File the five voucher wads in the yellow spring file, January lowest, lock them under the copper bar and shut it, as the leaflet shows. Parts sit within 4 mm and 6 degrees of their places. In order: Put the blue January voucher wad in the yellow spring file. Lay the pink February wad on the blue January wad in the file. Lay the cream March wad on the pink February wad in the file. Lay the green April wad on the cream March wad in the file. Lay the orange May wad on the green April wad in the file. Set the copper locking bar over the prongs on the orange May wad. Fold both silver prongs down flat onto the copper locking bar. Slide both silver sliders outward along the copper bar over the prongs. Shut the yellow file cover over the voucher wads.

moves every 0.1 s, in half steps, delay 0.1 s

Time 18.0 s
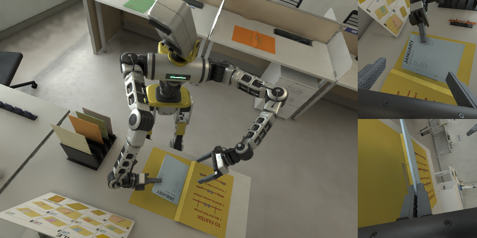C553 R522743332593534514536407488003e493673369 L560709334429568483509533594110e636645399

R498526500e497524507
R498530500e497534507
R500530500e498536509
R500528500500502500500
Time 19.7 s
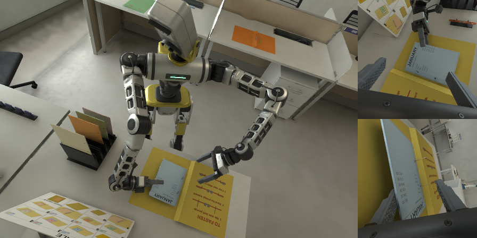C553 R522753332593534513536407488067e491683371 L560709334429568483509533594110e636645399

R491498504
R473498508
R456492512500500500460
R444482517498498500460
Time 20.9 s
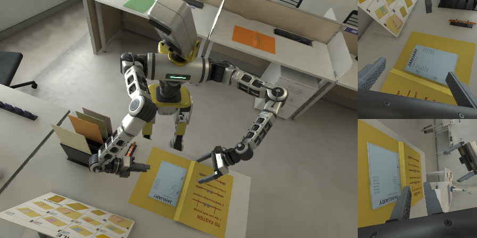C553 R504714338592538510538408506024e493646370 L560708334429568483509533594110e636645399

R476390512484494502500e486400528
R468394520482494502500e481406533
R455404529478494503500e479416536
R444416540474494502500e468420540
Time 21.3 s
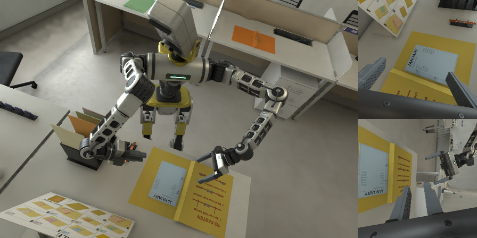C553 R497692342591541507539410520024e489626377 L560709334428568483509533594110e636645399

R434434550470494503500e458426540
R424452561468492503500e457440535
R417466566466492504500e459456528
R415476569466492506500e442458532
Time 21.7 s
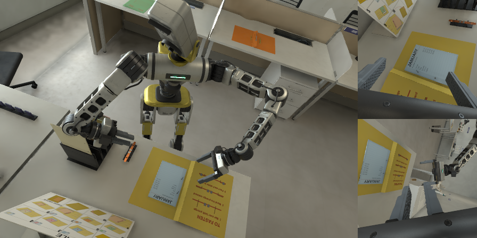C553 R481681355590544501540418542024e481613384 L560708334428568483509533594110e636645399

R416482571466492506500e427454541
R414482571466492504500e426462542
R412484572466492504500e431472539
R413484569468492505500e431478541 L500500500
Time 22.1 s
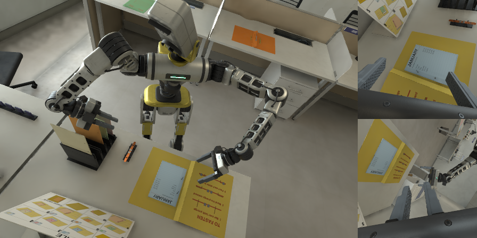C553 R463677370588546494540433563024e466604393 L560709334428568483509533594110e636645399

R413488569466492506500
R411494570466492506500
R409502568466494506500
R409510566466494506500
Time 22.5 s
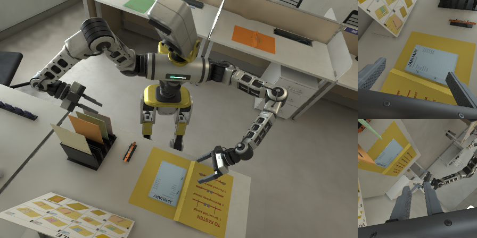C553 R445675385587547486538452579024e450602403 L560709334428568483509533594110e636645400

R409520566464492506500
R408528564464492506500
R410536562466494506500
R411542560468494505500e417548530
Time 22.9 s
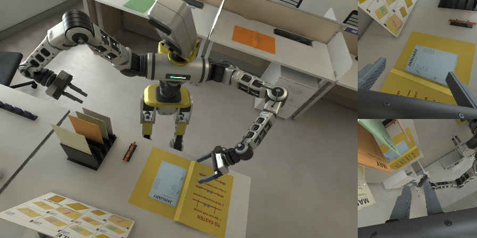C553 R426680398587545479535475590024e431606413 L560709334428568483509533594110e636645400

R417552556468494505500e420560518
R425566550470494505500e423570522
R444582540477494505500e433578511
R465598527484496504500e442580507
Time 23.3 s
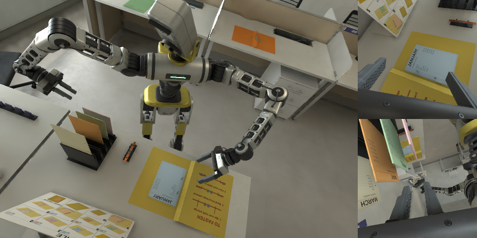C553 R411693409587542473531496595024e415621417 L560709334429568483509533594110e636645399

R487608513490498502500
R505608503
R512596497
R511580495
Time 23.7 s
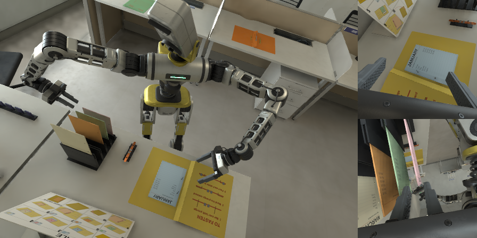C553 R411715410587541472530500595024e407635419 L560708334429568483509533594110e636645400

R507554496
R504524499
hold
R500500500
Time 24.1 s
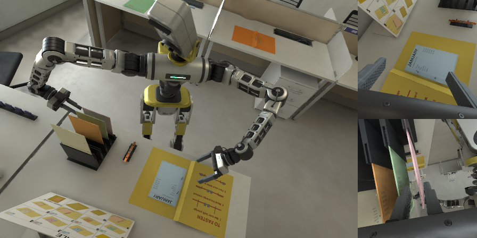C553 R412722410587542472530500595024e405640420 L560709334429568483509533594110e636645399

hold
R513506495
R540518487
R556526483e507496484
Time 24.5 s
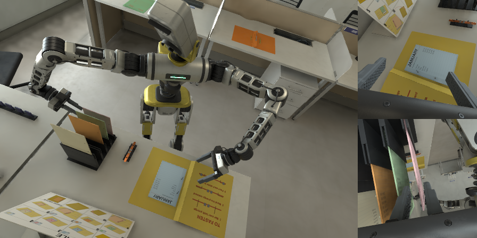C553 R416724408586542472530500595024e405639420 L560709334429568483509533594110e636645399

R556526483e508498480
R540518487
hold
hold
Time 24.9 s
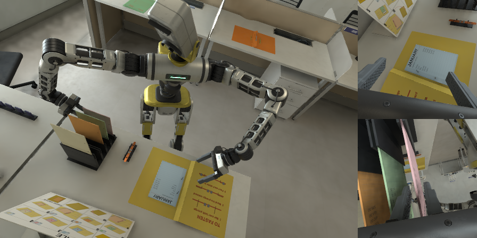C553 R424728406586542472530500595024e406639417 L560709334429568483509533594110e636645399

hold
R500500500500500500476
hold
hold
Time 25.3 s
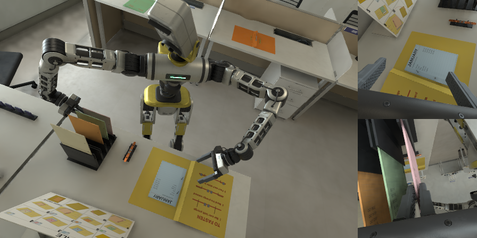C553 R424728406586542472530500595003e406639417 L560709334429568483509533594110e636645400

hold
R506482499
R516448496
R525418492
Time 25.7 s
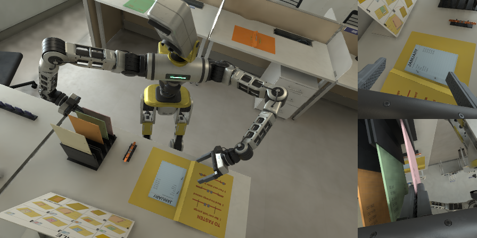C553 R425723405586542472531500595003e408635416 L560709334429568483509533594110e636645400

R532402488502500500500
R541402482506500499500
R556412475510502498500
R567420468512502497500
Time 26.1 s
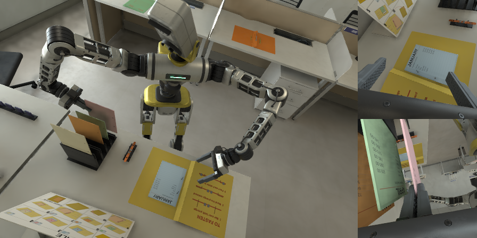C553 R434703402586544473532496595003e422617410 L560709334429568483509533594110e636645399

R570424465514502497500e583430485
R573430462518502496500e589438488
R576436458519504495500
R579450451523504495500
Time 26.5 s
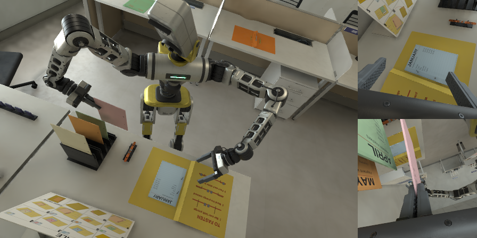C553 R450689394586545477534484593003e442603406 L560709334429568483509533594110e636645399

R577464443530506495500
R574482438536506494500
R568498437537508493500
R563508436536508494500
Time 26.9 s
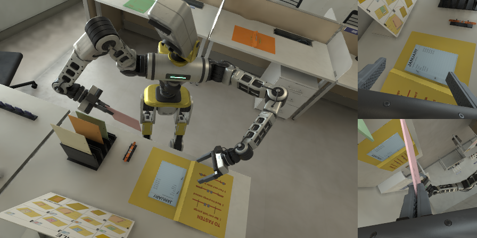C553 R466684381587547485536461584003e462601398 L560709334429568483509533594110e636645399

R559512437536508494500e553518463
R559514437536508494500e548522466
R559514437536508496500e546524469
R559512435538508495500e545528471
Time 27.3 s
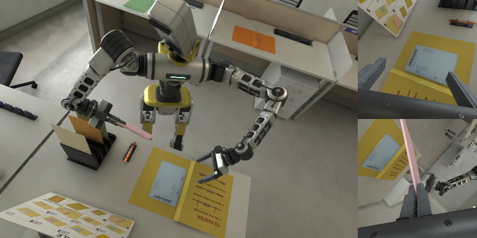C553 R479687368588547493539439569003e473606391 L560709334429568483509533594110e636645399

R559512435537508493500
R559518437536508494500
R560524439536508494500
R558534441536508496500e534552461
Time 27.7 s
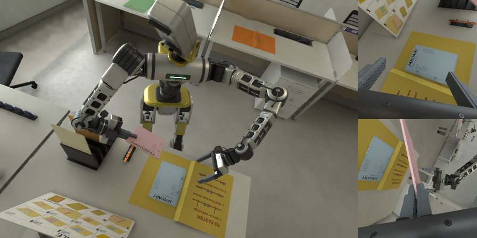C553 R492690355589545501539421547003e482613385 L560709334429568483509533594110e636645399

R557548444536508496500e545570455
R555562446536508494500e546586452
R554574451536508494500e537594455
R549584456534508494500e526596461
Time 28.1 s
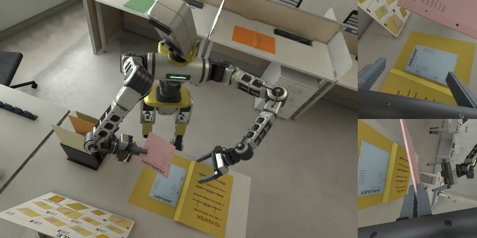C553 R504703344591541508538410522003e491630375 L560709334429568482509533594110e636645399

R546590461532508495500e517598467
R543592463530508495500e510600473
R543592463530506497500e501600477
R539594466526506498500e492600481
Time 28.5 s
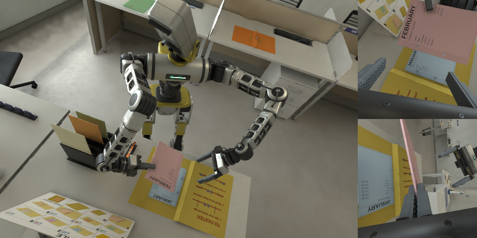C553 R515722337592536514536407499003e494651369 L560708334429568483509533594110e636645400

R533594472520506497500e490596490 Le500500500
R526586480512506497500e489588496
R517572486e495574503
R508550492e501554506
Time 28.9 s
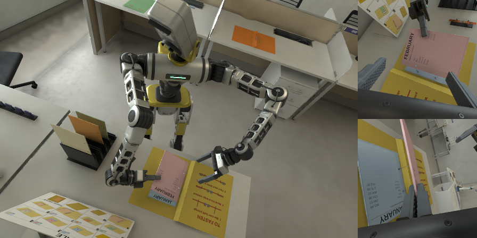C553 R521739333593532515534407488003e492669368 L560709334429568482509533594110e636645399

R503524495
hold
hold
R498500500
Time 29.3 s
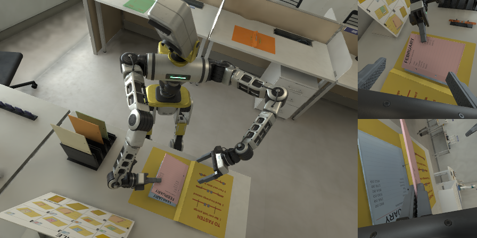C553 R522743332593533514534407489003e493672369 L560709334429568483509533594110e636645400

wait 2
R500502500
R500506500
R500510500
R500514498e501516506
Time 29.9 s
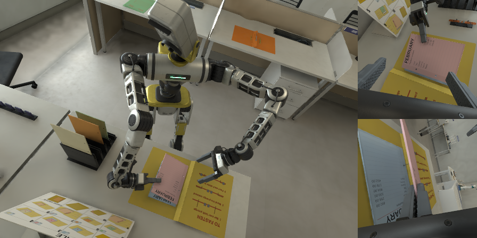C553 R522744332593533514534407489003e492673369 L560709334429568483509533594110e636645399

R500520500e501524506
R500524500e500524508
R500526500
R500526500
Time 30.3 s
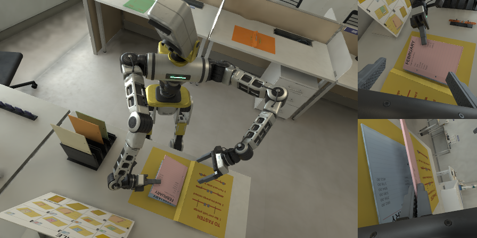C553 R522748332593533514534407489003e492679370 L560709334429568483509533594110e636645399

R498524500500502500500
R498518500
R500510500e501514504
R500504500
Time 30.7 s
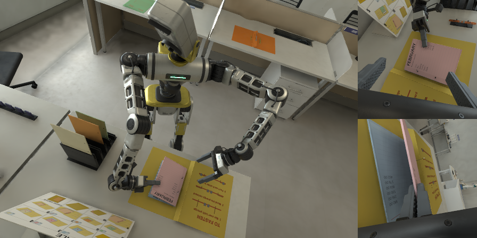C553 R521753332594533513534407488003e490683371 L560709334429568483509533594110e636645399

hold
hold
R500500500500500500534
hold
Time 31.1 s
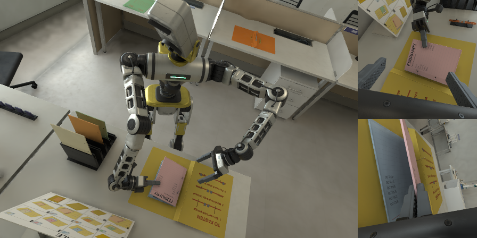C553 R521753332593533513535407489020e491683371 L560709334429568483509533594110e636645399

hold
hold
R500500500500500500530
hold
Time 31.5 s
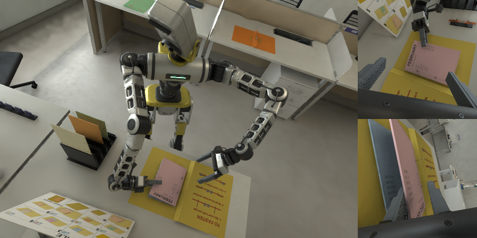C553 R522753332593533513535407489066e491683371 L560709334429568483509533594110e636645399

hold
hold
R490498502
R473496508
R456492514500500500460
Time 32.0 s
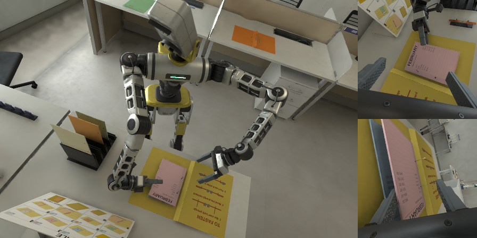C553 R519752333593533513535407489067e490683370 L560709334429568483509533594110e636645399

R445484519498500500460
R451456518494498499460
R466420512490496500486
R477396507486496501500
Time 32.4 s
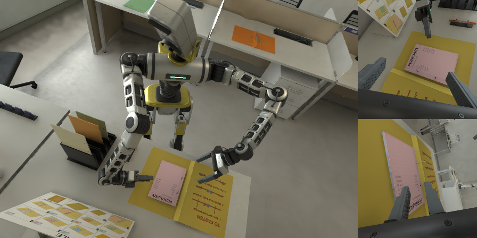C553 R509743336593534512535407493023e491674369 L560709334429568483509533594110e636645399

R481388506486496503500e522400497 Le500500500
R481388508486496501500e504388501
R481388508486496501500e493388506
R481388508486496501500e491390514
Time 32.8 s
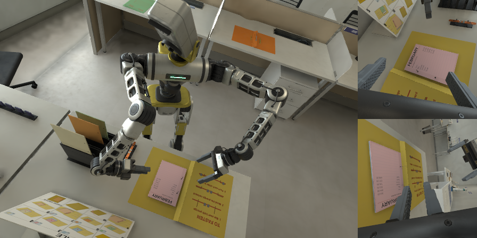C553 R505720338592537510537407504023e493652369 L560709334429568483509533594110e636645399

R481386508484496502500e485390522
R474390510482494502500e482402527
R460396511480494503500e472408531
R444406515476494503500e468422530
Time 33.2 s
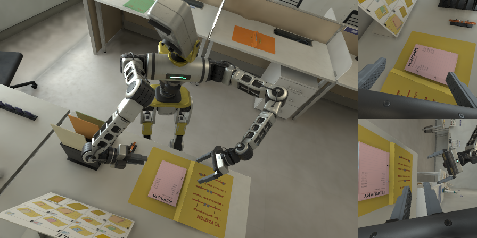C553 R499696340591540508538409517023e490630375 L560709334428568483509533594110e636645399

R429420521472494502500e465438527
R413438524468492503500e457456520
R401456525464492504500e433456520
R395468526464492504500e422462518
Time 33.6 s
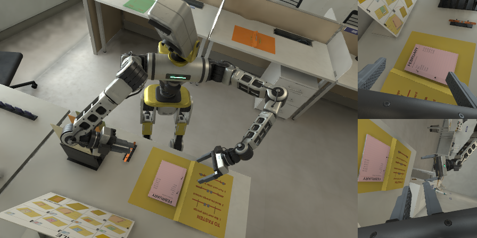C553 R481683345590544502539417540023e479619380 L560709334428568483509533594110e636645399

R394476529464492504500e413468524
R393480527464492506500e410474529
R391482527464494506500e414482528
R391482527462494505500e410484535
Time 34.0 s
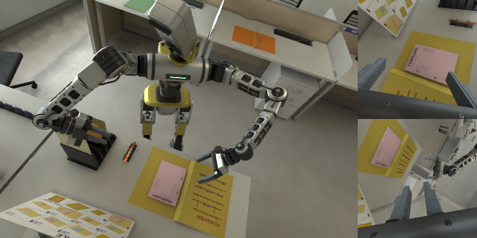C553 R458678351588546495539432562023e461613385 L560708334429568483509533594110e636645400

R392482529462492505500e406488544
R392484529464492506500e409498544
R392488529464494506500e408506548
R393492527462494505500e406514555
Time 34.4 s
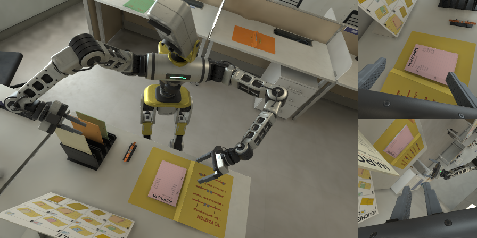C553 R435674357587547487538453580023e441612395 L560709334428568483509533594110e636645399

R392496529462492505500e411526549
R392500529462492505500e417538542
R392504529462494505500e423550538
R394512531464494504500e422562543
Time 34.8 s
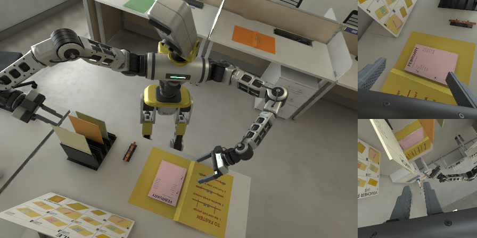C553 R411674363587545478534479592023e423620404 L560709334428568483509533594110e636645399

R400526529464492504500e417578560
R426548519470494505500e430578551
R469578507482498502500e460564524
R501588498492500502500
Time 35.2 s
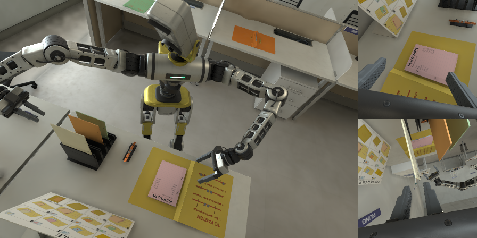C553 R396684368586542473530499595023e409635413 L560708334429568482509534594110e636645399

R515578494
R513552495
R505524497
hold
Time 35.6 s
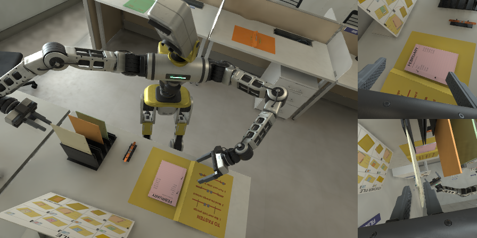C553 R398696367586542472530500595023e408640412 L560708334429568483509533594110e636645400

hold
R500500500
R514508497
R538520487
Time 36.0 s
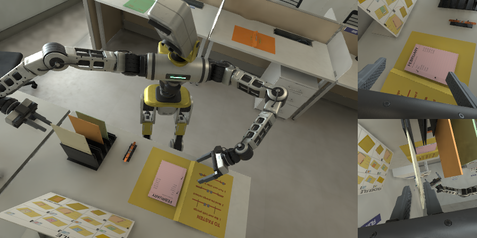C553 R399697366586543472531500595023e408639412 L560708334429568483509533594110e636645399

R553526482
R554526483
R537518489
R517508494
